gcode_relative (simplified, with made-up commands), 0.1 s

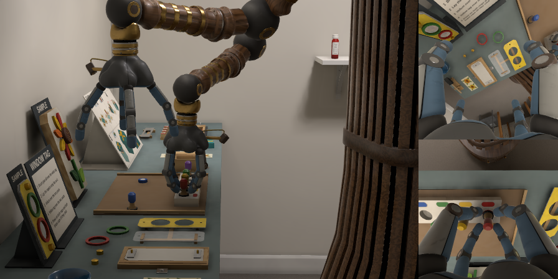R 474 -126 860, 4 -1 -100, 85 53 3, 42, tips 0 -31 179, 30 0 179, 0 30 179, -30 0 179. L 658 164 1079, 0 0 -100, 0 -100 0, 195, tips 0 110 179, 110 0 179, 0 -110 179, -110 0 179. Base. Camera 778 1675 1365, -20 -96 -20, -98 21 0

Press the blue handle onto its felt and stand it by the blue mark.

T1 G91 G1 X0.1 Y-0.2 Z13.2 A0.0 B0.0 C0.0 S45.7
